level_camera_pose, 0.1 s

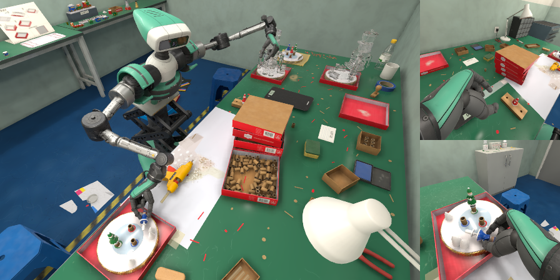R -260 758 390, 10 80 -59, -99 1 -15, 6, tips 15 31 125, 16 61 126, 6 44 67, -10 40 59, -21 40 53. L 311 548 1265, -53 74 -41, -61 1 79, 16, tips 15 -25 124, 15 -68 126, 7 -43 74, -10 -40 66, -21 -39 60. Base. Camera 809, -1 70 72, 100 2 0
R435690347510580441401501485006t500500500i500500500m500500500r500500500l500500500 L578637566447574459439501579016t500500500i500500500m500500500r500500500l500500500 B500500500

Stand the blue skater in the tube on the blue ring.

R435681347510580441401500484000t503516495i502485495m500500497r500501498l500501498 Li499501500
